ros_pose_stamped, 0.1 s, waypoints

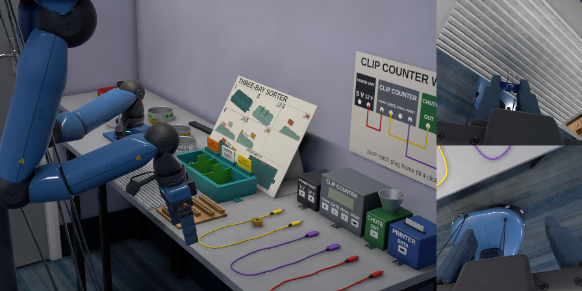R 302 -235 139, 21 0 -98, 0 -100 0, 94. L 331 351 76, 0 0 -100, 64 -77 0, 25. Base. Camera -109 -1547 851, 33 88 -35, 94 -35 0
right_pose: {position: {x: 0.3021, y: -0.2354, z: 0.1388}, orientation: {x: 0.995, y: 0.001, z: 0.104, w: 0.001}}
right_gripper: {position: 0.0940}
left_pose: {position: {x: 0.3315, y: 0.3508, z: 0.0759}, orientation: {x: -0.941, y: -0.340, z: 0.000, w: 0.002}}
left_gripper: {position: 0.0247}
base: {forward: 0.0000, left: 0.0000, turn_left: 0.000}

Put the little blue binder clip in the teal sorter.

right_pose: {position: {x: 0.3027, y: -0.2356, z: 0.1379}, orientation: {x: 0.995, y: 0.001, z: 0.104, w: 0.000}}
left_pose: {position: {x: 0.4009, y: 0.3115, z: 0.0861}, orientation: {x: -0.961, y: -0.276, z: 0.000, w: 0.000}}
left_gripper: {position: 0.0000}
base: {forward: 0.0002, left: -0.0003, turn_left: 0.000}
